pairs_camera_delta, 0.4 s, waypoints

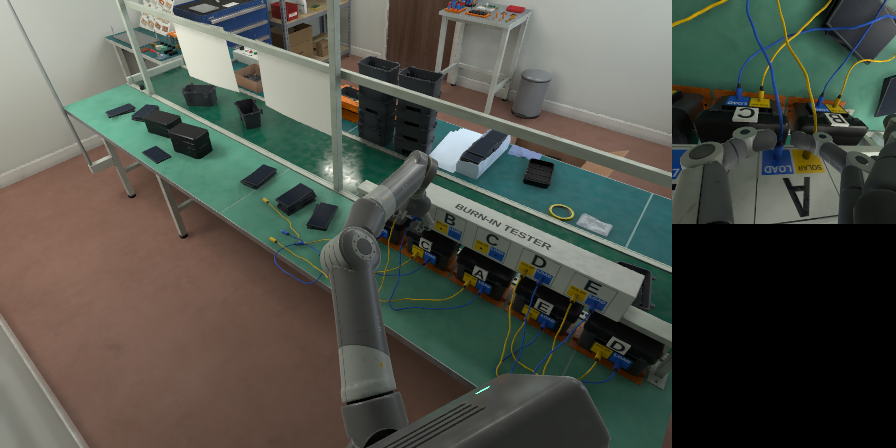R 237 -2 1365, 4 53 85, -82 -46 33, 17, tips 0 -21 158, 30 124 157, 0 19 160, -30 125 157. Base. Camera 1868, -3 -74 -68

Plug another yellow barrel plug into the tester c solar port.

position x=-57 y=+22 z=-90 rotation rx=-1.2 ry=-15.4 rz=-16.6 grip=+1 thumb thumb_x=+0 thumb_y=+0 thumb_z=+0 index index_x=+0 index_y=+0 index_z=+0 middle middle_x=+0 middle_y=+1 middle_z=+0 ring ring_x=+0 ring_y=+0 ring_z=+0 | base forward=+0 left=+0 turn_left=+0.0
